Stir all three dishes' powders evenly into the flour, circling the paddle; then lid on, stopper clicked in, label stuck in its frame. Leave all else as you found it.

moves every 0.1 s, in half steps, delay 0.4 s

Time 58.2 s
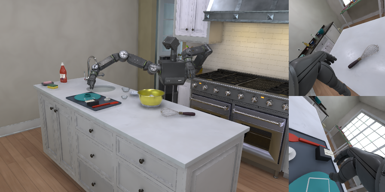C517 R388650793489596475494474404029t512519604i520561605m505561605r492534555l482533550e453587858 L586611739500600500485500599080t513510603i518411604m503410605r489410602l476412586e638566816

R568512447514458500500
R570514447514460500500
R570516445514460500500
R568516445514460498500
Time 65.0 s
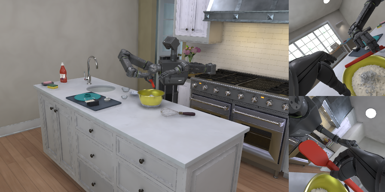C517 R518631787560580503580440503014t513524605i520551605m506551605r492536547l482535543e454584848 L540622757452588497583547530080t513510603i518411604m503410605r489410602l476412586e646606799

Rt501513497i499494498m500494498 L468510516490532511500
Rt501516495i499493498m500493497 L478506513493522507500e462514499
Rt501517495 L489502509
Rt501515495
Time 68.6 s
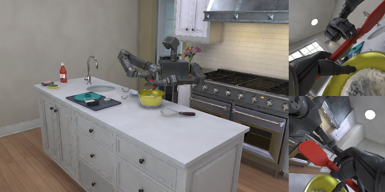C517 R519631787561579502579439503013t513525604i520551605m505551605r492536547l482535543e454584848 L515643764442581503581558495066t561470595i520392594m503389599r488398597l475412586e624626796

Lt483491501i497557513m501545519r501518512l500506505
Lt479500507i495579486m501584500r504564513l505534515
Lt471508509i497561458m501580463r506584480l511564498
Rt501511497i498493498m499493497 Lt472508506i498525460m501545452r504562452l512561469
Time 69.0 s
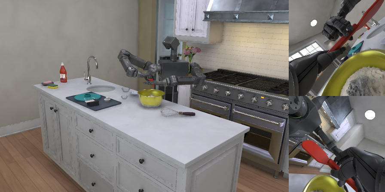C517 R518630787561579502579439503013t513527603i520554606m505553606r492536547l482535543e454584849 L515644764442581501581558493043t567433573i522382585m503373588r486382585l468398574e624627796

Rt502513497i499495499 L504498503t481508504r502523454l504533459
Lt492505501i500500494m500501490l504506474
Li500500497m500500494r500499494l502498491
Rt502511497i499497499m500496498 Li500500496l501499495
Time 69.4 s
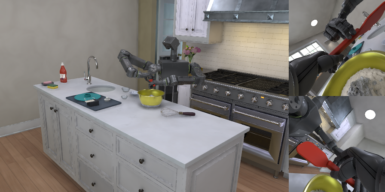C517 R518631787561579502579439503013t512524604i520550604m506550604r492536547l482535543e454584848 L515643764442581502581558494000t548437583i518462577m504456589r489446596l477436588e624626796

Rt501504499i500499499m500498499 Li499499496m500500498r500499498l502499495
Rt500499500i500501500m500501500 Li499499496m500499498l502498495
Rt500498500i500501500 Li500499496r500499498
Rt500498500i500502500m500502500 Ll501497496
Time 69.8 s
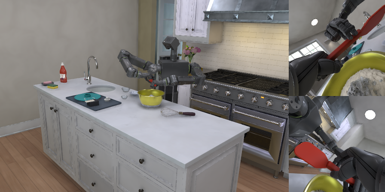C517 R519631787561579502579439503013t511524605i520549605m505551604r492536547l482535543e454584848 L515643764442581503581558495000t529444586i518465556m505467556r491469551l480469549e624626796

Rt500498500i500502500m500502500 Ll501498496
Rt500495500i500507500m500507500r500499501l500499501 Lm500499499
Rt501495500i500509501m500508501l500500502 Lr500498499
Rt501497500r500498505l500499503 Ll501497497
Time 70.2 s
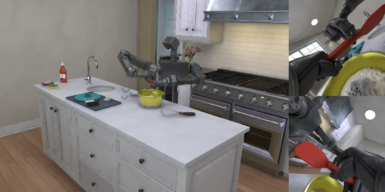C517 R519631787561579502579439503016t511522605i520551605m505552605r492536547l482535543e454584848 L515643764442581503581558495000t529445586i517465553m505467554r492469550l481470547e624626796

Rt501499500m500503500r500499504l501498503
Rt501500500l501499504 Lm500498499
Rr500500502l500499503
Rl500500503 Lr500498499l501497497
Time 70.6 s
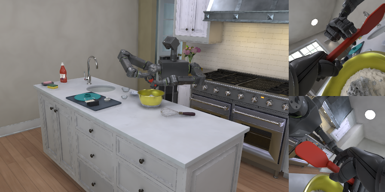C517 R519631787561579502579439503029t511517605i520559605m505560605r492535548l482535544e454584848 L515643764442581503581558495000t529445586i517465553m505467554r492469549l482470546e624626796

Rr500500502 Li500499498
Ll500496497
Rr500500502
R498494502
R486476502 Li500499499l500496496
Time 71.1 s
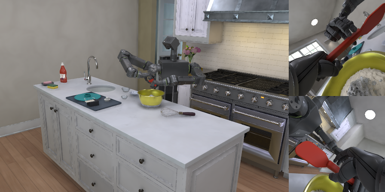C517 R519631787561579502579439503031t512517605i520561606m505561605r492534553l482533549e454584848 L515643764442581503581558495000t529445586i517465553m505466553r492469549l482469546e624626796

R466458501 L502494502498500500500r499498499
R440454496500508500500 L502474502488500498500m499498500
R417466489500516500500 L500448500474498497500
R406504481500528500500 L498422498461498493500
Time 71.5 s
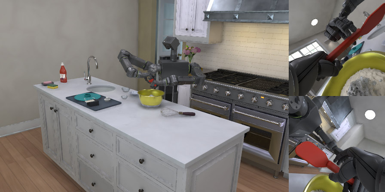C517 R518631787561579502579439503031t512517605i520561606m505561605r492534555l482533550e454584848 L515643764442581503581558495000t529445586i517465553m505466553r492468549l482469546e624626796

R402540477500534500500 L497406496453498492500m500499499e500408500
R406562475500538500500 L497400496447498491500e501400506
R412568476500538500500 L499400494447498491500r500498499e500402512
R424560480500534502500 L499404494445498491500
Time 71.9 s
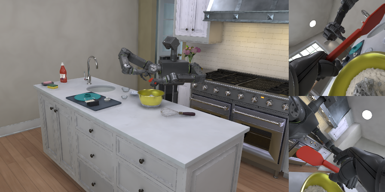C517 R507624785561579498579439498031t512517605i520561606m505561605r492534555l482533550e455581853 L515637764443582495582556490000t529445586i517465553m504466554r491468549l481469546e625623796

R440548484500528502500 L501410496447498491500
R465530489500518502500 L499420496447496491500l500496496
R486514496 L499428494447496491500
L499438494445498491500
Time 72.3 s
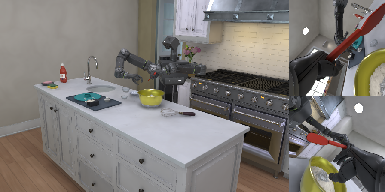C517 R490634780560578485576438480031t512517605i520561606m505561605r492534555l482533550e454584855 L515620761448579468585546475000t529445586i517465553m504466554r492468549l481469546e625606796

L499446494445498491500m501499499e490438527
L499454494445498491500l500495496e490438529
L499460492447498491500e488446529
L499470494447498491500i500500498e489462521
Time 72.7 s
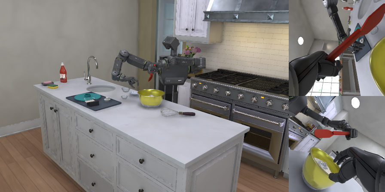C517 R483639778558579479574438473031t512517605i520561606m505561605r492534555l482533550e453586855 L514606759453567442588530463000t529445586i517465553m504466554r492468549l481469546e624592800

L499476494447498491500e492482511
R502498502 L499480492447498491500e497508496
L501484492451498491500m499499499e498526486
L501486492458496494500e498528486
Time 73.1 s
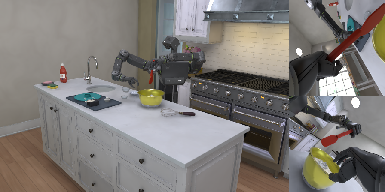C517 R483639778558579479574438473031t512517605i520561606m505561605r492534555l482533550e453586855 L514597756457546422590511457000t529445586i517465553m505466554r492468549l481469546e623581805

L501488494468498496500e497520490
L500492498480498497500m500499500
hold
L504498503
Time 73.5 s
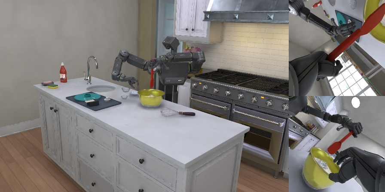C517 R483639778558579479574439473031t512517605i520561606m505561605r492534555l482533550e453586855 L513593754460521411590492458000t529445586i517465553m505466553r492468549l481469546e623580805

hold
Li500500499r500499499
hold
R510508499 L511510510499504504500
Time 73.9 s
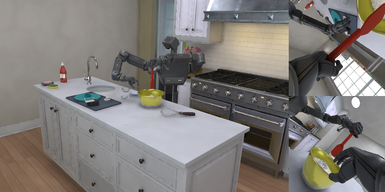C517 R483639778558579479574439473031t512517605i520561606m505561605r492534555l482533550e453586855 L513592753461511408591486460000t529445586i517465553m504466554r492468549l481469546e623583804

R521524497 L522528519497510510500
R533538492 L533544527494514515500
R540548489 L541550528493516519500
R540546489 L533540523496514516500
R531540492 L518522517
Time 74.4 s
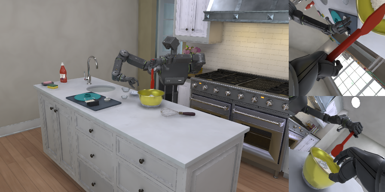C517 R483640778558579479574439473031t512517605i520561606m505561605r492534555l482533550e453586855 L513592753461511409590486460000t529445586i517465553m504466554r492468549l481469546e623584803

R521526497
hold
L501498504i500499499r500498500
hold
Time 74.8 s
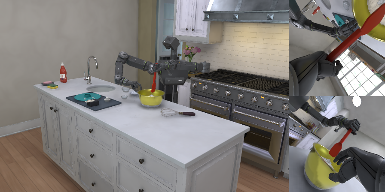C517 R491649775558579479574438473031t512517605i520561606m505561605r492534555l482533550e451591852 L520601757451504413587495451000t529445586i517465553m504466554r492468549l481469546e633601797

Lm500498499
hold
Rt500506500i500494500m500495500 L502510502
L501532504
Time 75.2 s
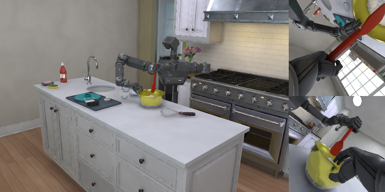C517 R492651775558579479574438473031t512517605i520561606m505561605r492534555l482533550e451593850 L519601758451503413587495451000t529445586i517465553m504466554r492468549l481469546e634603797

Rt500505500i500494500m500495500 L502550502m500499499
Rt500505500i500493500m500495500 L502560502r499499499
Rt500504500i500494500m500495500 L502562500i499500498l499496495
Rt500505500i500493500m500495500 L502562502
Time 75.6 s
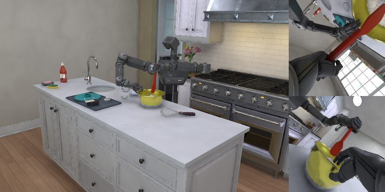C517 R492651775558579479574438473026t513520605i520558606m505559605r492534555l482533550e451593850 L520602758451503413587495451000t529445586i517465554m505466554r492468550l481468546e634603797

Rt500505500i500493500m500495500 L501562504r500499499
Rt500505500i500493499m500495500 L501562504i500500498l500495496
Rt500500499m500495500 L495552507
Rt500499499m500495500 L480530515m500499500
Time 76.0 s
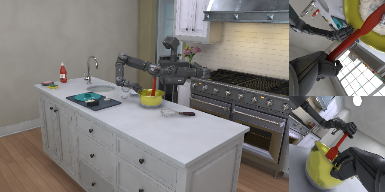C517 R492651774558579479574439473013t513526605i520550606m505553605r492534555l482533550e451593850 L520613758451503413587495451000t529445586i517465553m505466553r491468549l481469546e635613796

Rm500495500 L466512514
Rt501509498i499498499m500498498 L456502500i501499499
Rt501511498i499497499m500499498r500500499l500500499 L463500477
Rl500500498 L484500455
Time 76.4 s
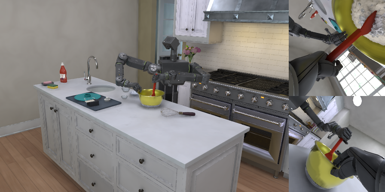C517 R492651774558579479574439473005t513527605i520543605m505547605r492534555l482533550e451593850 L519623758451503413587495451000t529445586i517465553m505466553r491469549l481469545e634624796

Rr500500498 L515500446
Rt501510497i499496498m499498499 L547498450m500498500r500498499l500495497
Rt501511497r500500498l501500499 L568498473
Rt501513496i498494498m499496499 L574500506
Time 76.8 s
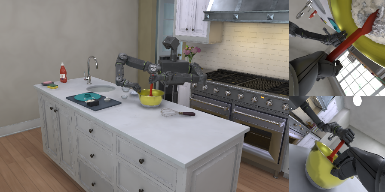C517 R492651775558579479574439473002t513528604i520542605m505544604r492534555l482533549e451593850 L512625757451504413587494451000t529445586i518465553m505467554r491469549l481469545e627625796

Rm500496498l500501499 L557502544m500499499
Rt501514495i498493497m500495498r500501499 L526502574i499500498
Rt502516494i498491496m500494497l500500499 L485500585
Rt502517494r500501499 L443500575
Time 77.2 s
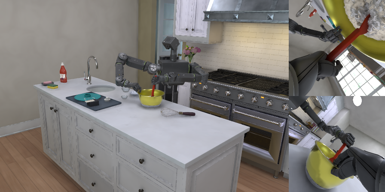C517 R492651774558579479574439473001t513529605i520542605m505544604r492534552l482533548e451593850 L519625749451504413587496451000t529445586i518464554m505466554r492468549l482469545e631622796

Rt502518493l500500499 L418498541e420500493
Rt502520492i496491496m499494497r500500499 L410498496e410478494
L434496451e426468496
Rt502522491i495490496m500493496r500500499l500500499 L473498416e454466498
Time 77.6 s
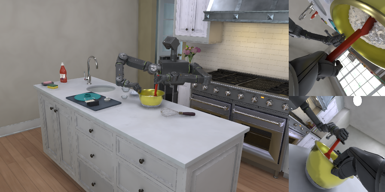C517 R492651774557579479574439473000t513529604i520541605m505543604r492535551l482534547e451593850 L523625759451503413587495451000t529445586i517465553m505466554r492468549l481469546e638627797

Rt503523490i495490495 L525496406
Rt503524490i497488494m500492495r499500499 L570496417l500496496
L597496451i500499499
Rt505526488m498492496r500501499l500501499 L605498496
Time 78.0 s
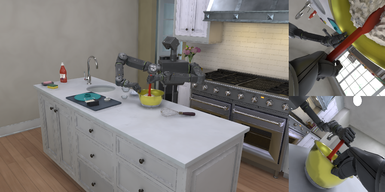C517 R492651775557579479574439473000t513529604i521541605m504543604r492535550l482534546e451593851 L508625758451503413587494451000t529445586i517465553m505466554r492468549l481468546e624624796

Rt506527487m497491495 L589498542i500500499l499495496
Rt506528487i500487494r500501499 L558498582r500499499
Rt506528487i500486493m498489493 L512498603
Rt506529486i499485493r500500499 L467500607498498498500
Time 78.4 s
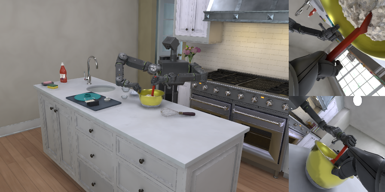C517 R492651774557579479574439473000t511530604i516540604m507542604r491535549l482534545e451593851 L519625745451504413587496451000t529445586i517464553m505466553r492468549l482469546e629620795

Rt505530485i496485492m498488492l501500499 L430500587
Rt506531484i496484492m500487492r500500499 L406496556500496500500e400508491
L401496513500494500500i501499499e398484492
L411496470502494502500
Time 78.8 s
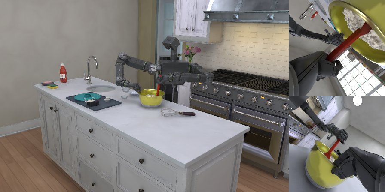C517 R492651774557579479574439473000t512531604i519541605m505543604r492536549l481535544e451593851 L527625758451503413587495451000t529445586i517465553m505466554r492468549l481469546e642624797

Rt506532483i495484491m499487491 L440496433502494502500
L478496408501494504500i500498499
L521496402501494504500
L561496407501494504500i500498500
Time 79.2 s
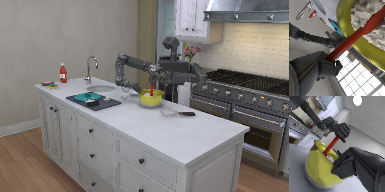C517 R492651775557579479574439473000t512530604i519540605m504542604r492536548l482535543e451593851 L513625766453503412588494453000t529445586i517466553m505467554r492469549l481468546e628625796

Rt506532483i495483490m498488492r500501499l500500499 L592494432500494502500
L611494467498494500500
L608496510498494500500
L592498551498494500500
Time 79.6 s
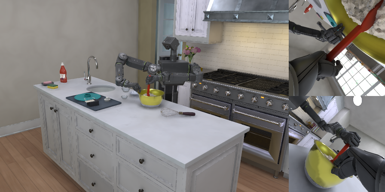C517 R492651774557579479574439473000t513530604i520540605m506542604r492536548l482535543e451593851 L507625750456504410590495456000t529445586i518465553m505466553r492468549l481469546e620622796

L558498582496494497500i499500500
Rt507531483i495482490m499487491 L518498603497494496500m499499500
L494496592r499498499
L490498559500498498500i500500499
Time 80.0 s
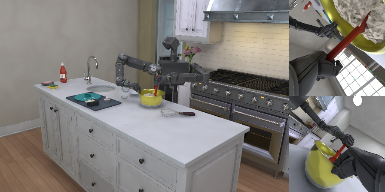C517 R492651774557579479574439473000t512531604i519541605m505543604r492537547l482535542e451593851 L525624745460504408591497460000t529445586i518464553m505466553r492468549l482469546e634621796

L497498526m500499500
Ri495481489
hold
Ll499496495
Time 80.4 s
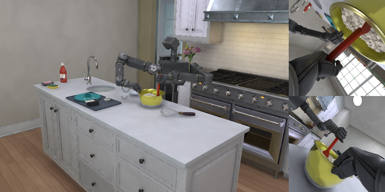C517 R492651775557579479574439473000t513531604i519540605m505543604r492537547l482535542e451593851 L529624760463503407593495463000t529445586i517465554m504466554r491468549l481469546e641625797

L490498513m501499500
L457496537
L421496550e415490491
L394494538l500495496e392472492
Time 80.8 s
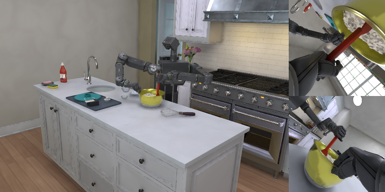C517 R492651774557579479574439473000t512531604i519540605m505543604r492537547l482535542e451593851 L529624762463503407593495463000t529445586i517465553m504466554r491468549l481469546e641625797

L392492506i500498499m500499499r500498499e391470497
Rt509532483m499486491 L406494467e405478503
L432492432i501498499
L468492407i501498499
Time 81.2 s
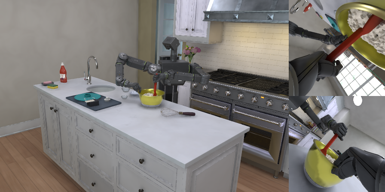C517 R492651774557579479574439473000t512530604i519540605m505542604r492537547l482535542e451593851 L520624767463503407593494463000t529445586i517466553m505467554r491468549l481469545e634625796

L508492396m499498500r500498499
L548492396499498504500i500498500
L581492410
L604492435
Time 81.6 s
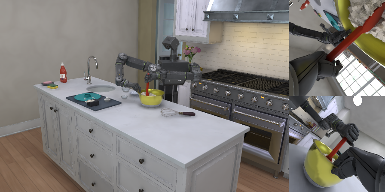C517 R491651775557579479574439473000t512530604i518540604m505542604r492537547l482535542e451593851 L505623762463503407593493463000t529445586i517465553m505467553r491468549l481469546e617620796

L615492467
L617494502
L606494534
L586494566
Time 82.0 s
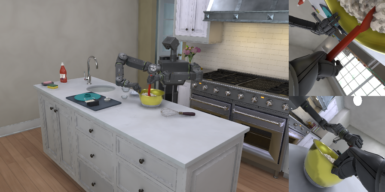C517 R492651774557579479574439473000t512530604i519540605m505543604r492537547l482535542e451593851 L512622742464504407593495464000t529445586i518464553m504466554r492468549l481469546e619618796

L559494589i500500499
L526496606m501500500r500499499
L492496616499502496500i499501499
L458496613e467492492
